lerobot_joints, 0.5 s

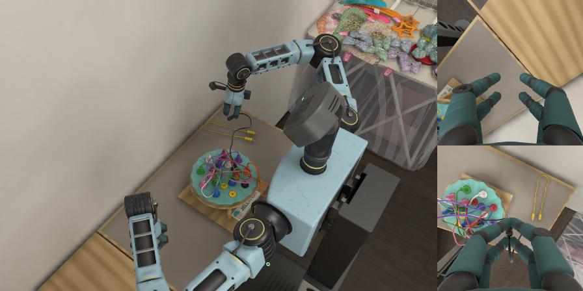R joints 110 55 -99 115 -79 89 -53, 435 -189 297, 6 2 -100, 39 -92 0, 0, tips 19 -3 132, 19 6 133, -19 4 133, -19 -7 132. L joints 76 88 -74 128 -89 92 87, 363 337 230, 0 0 -100, 68 73 0, 30, tips 18 23 131, 19 -23 131, -19 -23 131, -19 23 131. Torso joints 754. Base. Camera -99 628 1360, 36 -50 -79, -81 -59 0
{"right_j1.pos": 109.8, "right_j2.pos": 54.8, "right_j3.pos": -98.6, "right_j4.pos": 115.3, "right_j5.pos": -79.1, "right_j6.pos": 88.9, "right_j7.pos": -52.8, "right_grip.pos": 0, "right_thumb_x.pos": 18.6, "right_thumb_y.pos": -3.5, "right_thumb_z.pos": 131.6, "right_index_x.pos": 18.6, "right_index_y.pos": 5.9, "right_index_z.pos": 133.2, "right_middle_x.pos": -18.6, "right_middle_y.pos": 4.2, "right_middle_z.pos": 132.9, "right_ring_x.pos": -18.6, "right_ring_y.pos": -6.6, "right_ring_z.pos": 132.4, "left_j1.pos": 75.8, "left_j2.pos": 87.8, "left_j3.pos": -73.9, "left_j4.pos": 127.6, "left_j5.pos": -89.3, "left_j6.pos": 91.9, "left_j7.pos": 86.8, "left_grip.pos": 26, "left_thumb_x.pos": 18.3, "left_thumb_y.pos": 22.8, "left_thumb_z.pos": 131.0, "left_index_x.pos": 18.6, "left_index_y.pos": -22.9, "left_index_z.pos": 130.9, "left_middle_x.pos": -18.6, "left_middle_y.pos": -23.3, "left_middle_z.pos": 130.8, "left_ring_x.pos": -18.6, "left_ring_y.pos": 23.2, "left_ring_z.pos": 131.4, "t1.pos": 754.4, "forward.pos": 0.0, "left.pos": 0.0, "turn_left.pos": 0.0}

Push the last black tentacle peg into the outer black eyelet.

{"right_j1.pos": 112.3, "right_j2.pos": 45.2, "right_j3.pos": -93.0, "right_j4.pos": 113.4, "right_j5.pos": -69.8, "right_j6.pos": 97.1, "right_j7.pos": -68.7, "right_grip.pos": 0, "right_thumb_x.pos": 18.6, "right_thumb_y.pos": 18.8, "right_thumb_z.pos": 118.2, "right_index_x.pos": 18.6, "right_index_y.pos": -29.8, "right_index_z.pos": 108.3, "right_middle_x.pos": -18.6, "right_middle_y.pos": -30.0, "right_middle_z.pos": 108.2, "right_ring_x.pos": -18.6, "right_ring_y.pos": 26.9, "right_ring_z.pos": 109.7, "left_j1.pos": 75.8, "left_j2.pos": 87.8, "left_j3.pos": -73.9, "left_j4.pos": 127.7, "left_j5.pos": -89.3, "left_j6.pos": 91.8, "left_j7.pos": 86.8, "left_grip.pos": 27, "left_thumb_x.pos": 18.3, "left_thumb_y.pos": 22.9, "left_thumb_z.pos": 131.0, "left_index_x.pos": 18.6, "left_index_y.pos": -23.1, "left_index_z.pos": 130.9, "left_middle_x.pos": -18.6, "left_middle_y.pos": -23.4, "left_middle_z.pos": 130.7, "left_ring_x.pos": -18.6, "left_ring_y.pos": 23.3, "left_ring_z.pos": 131.3, "t1.pos": 754.5, "forward.pos": 0.0, "left.pos": -0.1, "turn_left.pos": 0.0}
